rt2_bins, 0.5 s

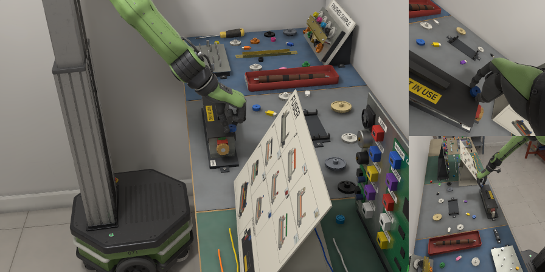R 361 -596 98, 0 1 -100, 100 -5 0, 2, tips 2 34 125, 27 56 125, 6 45 70, -10 41 61. Base. Camera 176 -1815 843, 8 84 -53, 99 -13 -6

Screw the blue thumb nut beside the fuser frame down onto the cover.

0 128 128 128 128 128 128 255 131 130 126 125 129 127 128 128 128 128 128 128 128 128 128
